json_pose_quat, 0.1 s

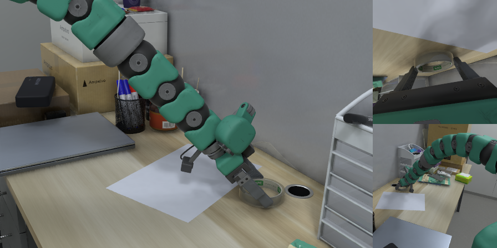R 847 216 19, 66 18 -73, -27 96 0, 91. Camera 885 -623 472, -21 91 -36, 97 24 3
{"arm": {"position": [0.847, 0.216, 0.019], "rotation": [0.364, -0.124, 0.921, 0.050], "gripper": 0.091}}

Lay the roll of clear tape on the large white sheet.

{"arm": {"position": [0.846, 0.217, 0.021], "rotation": [0.364, -0.124, 0.922, 0.050], "gripper": 0.086}}
